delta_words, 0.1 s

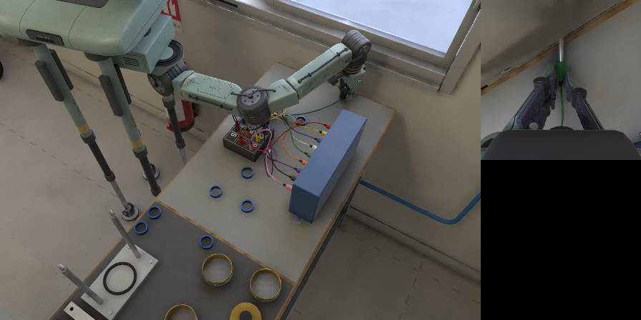R 357 1043 1009, 10 99 11, 45 5 -89, 13. Base. Camera 1963, -2 82 57, 100 3 0

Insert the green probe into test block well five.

R left 2 up 29 cw 1 close 12 B500500500
